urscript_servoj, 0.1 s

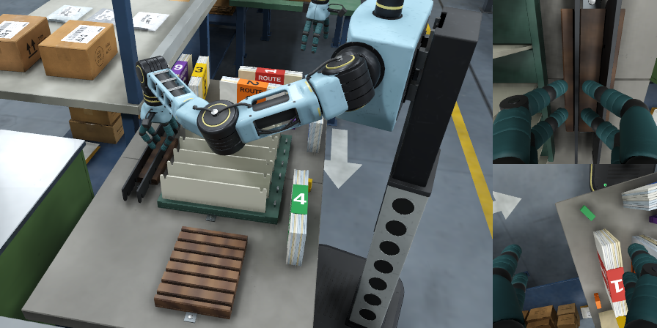R joints 81 99 -71 137 98 -95 -51, 312 -344 182, 0 0 -100, 0 100 0, 112, tips 19 -66 131, 19 66 131, -19 66 131, -19 -66 131. L joints 63 35 -63 73 -114 94 46, 563 235 51, 0 0 -100, 97 25 0, 15, tips 19 16 131, 19 -15 131, -19 -16 131, -19 15 131. Torso joints 735. Base. Camera -83 1088 811, 32 -71 -62, -91 -42 2
servoj([1.4051, 1.7251, -1.2437, 2.3913, 1.7069, -1.6636, -0.8943]) # right
rq_move(0) # right
set_thumb([0.019, -0.066, 0.131]) # right
set_index([0.019, 0.066, 0.131]) # right
set_middle([-0.019, 0.066, 0.131]) # right
set_ring([-0.019, -0.066, 0.131]) # right
servoj([1.1075, 0.6143, -1.0986, 1.2734, -1.9877, 1.6331, 0.8086]) # left
rq_move(221) # left
set_thumb([0.019, 0.016, 0.131]) # left
set_index([0.019, -0.015, 0.131]) # left
set_middle([-0.019, -0.016, 0.131]) # left
set_ring([-0.019, 0.015, 0.131]) # left
set_torso([0.735])
set_base([0.000, 0.000, 0.0000])

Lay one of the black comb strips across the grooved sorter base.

servoj([1.0857, 0.6068, -1.1041, 1.2467, -1.9968, 1.5944, 0.8013]) # left
rq_move(222) # left
set_thumb([0.019, 0.016, 0.130]) # left
set_base([0.000, 0.000, -0.0001])
